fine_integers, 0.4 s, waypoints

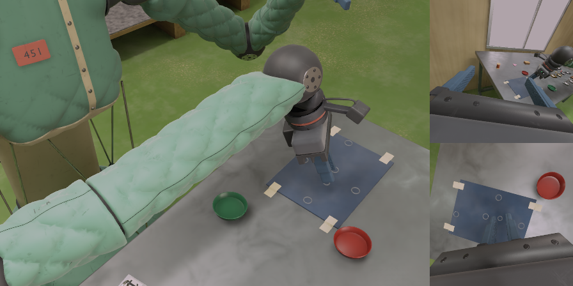R 706 229 863, 31 23 -92, 60 -80 0, 20. L 538 520 1023, 93 -35 -11, -36 -93 -2, 110. Camera 1034 -293 1501, -55 46 -70, 64 77 -1
70567,22937,86344,-28120,-9384,-5625,1961,53784,52023,102338,21454,-4128,19280,11000

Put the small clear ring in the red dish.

70827,23880,83631,-28111,-9379,-5667,2000,53797,52027,102324,21451,-4139,19293,11000
